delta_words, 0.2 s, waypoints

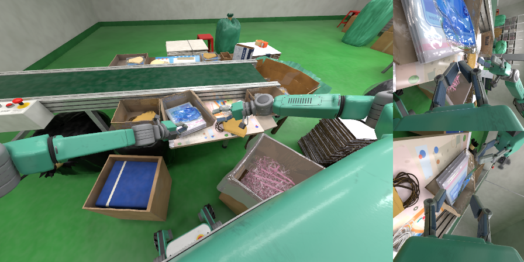R 104 465 486, -88 45 15, -46 -89 -1, 52. L -58 487 428, 64 49 59, 36 -87 33, 3. Base. Head -25 50. Camera 1234, 0 77 64, 100 0 0

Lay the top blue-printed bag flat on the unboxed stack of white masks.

R left 7 up 2 near 4 tipnear 3 ccw 2 tipright 1 L close 3 B500500500
